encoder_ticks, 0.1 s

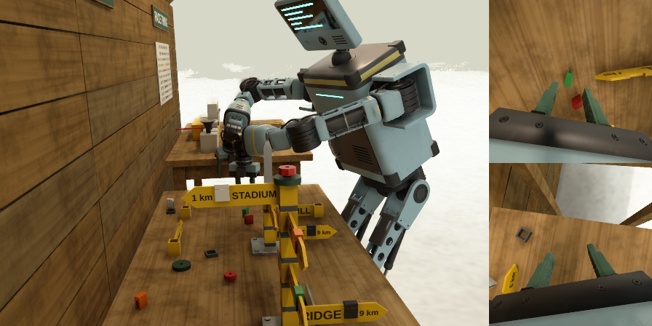R joints 119 67 -124 116 59 -84 -33, 404 -454 114, 1 -47 -88, -100 -1 0, 58. L joints 97 -13 -95 64 75 -82 -58, 445 -145 95, -1 0 -100, -69 73 1, 44. Torso joints 410. Base. Camera 1103 1367 610, -39 -89 -23, -91 41 -4
3400,2809,636,3365,2716,1093,1673,58,3157,1898,965,2773,2896,1121,1392,44,410,0,0,2048

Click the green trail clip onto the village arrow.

3400,2809,636,3365,2716,1093,1673,58,3151,1894,964,2764,2891,1127,1392,44,410,0,0,2048
